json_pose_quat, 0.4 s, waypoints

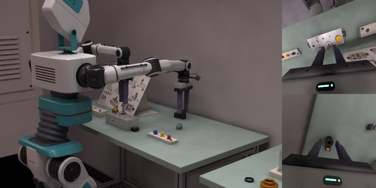R 648 -288 869, 0 0 -100, -99 -11 1, 58. L 328 -131 956, 0 0 -100, 30 96 0, 37. Base. Camera -1121 -1632 1462, 71 67 -22, 69 -73 0
{"right": {"position": [0.648, -0.288, 0.869], "rotation": [0.003, 0.745, -0.667, -0.001], "gripper": 0.058}, "left": {"position": [0.328, -0.131, 0.956], "rotation": [0.000, 0.150, 0.989, 0.002], "gripper": 0.037}, "base": [0.000, 0.000, 0.000]}

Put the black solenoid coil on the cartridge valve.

{"right": {"position": [0.648, -0.288, 0.852], "rotation": [-0.002, 0.745, -0.667, 0.000], "gripper": 0.018}, "left": {"position": [0.361, -0.070, 0.981]}}
